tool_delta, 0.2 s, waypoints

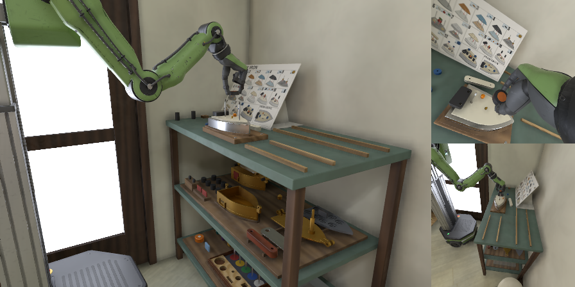R 68 81 1060, -2 100 8, 90 -2 43, 22, tips 15 22 125, 16 72 125, 6 45 63, -10 43 56. Base. Camera 1050, 0 26 97, 100 1 0

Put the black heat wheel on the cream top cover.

R507497506500500498485t501512498i501490498m500500500r500500500 B500500500
